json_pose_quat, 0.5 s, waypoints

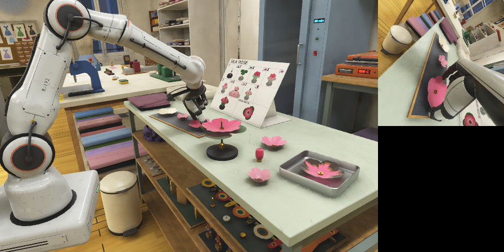R 619 330 39, 34 5 -94, -11 99 1, 70, tips 21 4 177, 21 129 178, 9 62 101, -14 57 90, -30 56 81. Base. Camera 364 -680 398, 19 92 -34, 97 -22 -6
{"arm": {"position": [0.619, 0.330, 0.039], "rotation": [0.175, -0.054, 0.983, 0.014], "gripper": 0.070, "thumb": [0.021, 0.004, 0.177], "index": [0.021, 0.129, 0.178], "middle": [0.009, 0.062, 0.101], "ring": [-0.014, 0.057, 0.090], "little": [-0.030, 0.056, 0.081]}, "base": [0.000, 0.000, 0.000]}

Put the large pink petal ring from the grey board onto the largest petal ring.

{"arm": {"position": [0.619, 0.330, 0.059], "rotation": [0.175, -0.050, 0.983, 0.013], "gripper": 0.055, "thumb": [0.022, 0.019, 0.177], "index": [0.022, 0.116, 0.179], "middle": [0.009, 0.062, 0.092], "ring": [-0.015, 0.058, 0.082], "little": [-0.030, 0.058, 0.075]}}
